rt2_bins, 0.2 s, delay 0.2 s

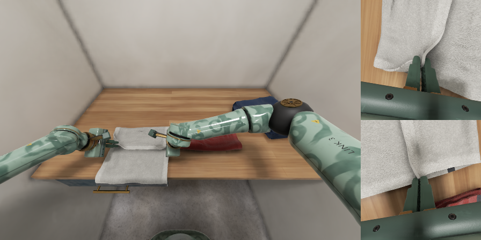R 470 55 833, 34 26 -90, 94 0 35, 2. L 482 311 836, 47 -26 -84, -88 0 -48, 5. Base. Head 0 46. Camera 166 0 1326, 70 0 -72, 0 -100 0

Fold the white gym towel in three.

0 127 128 129 128 130 128 255 127 128 129 128 128 128 247 128 128 128 128 128
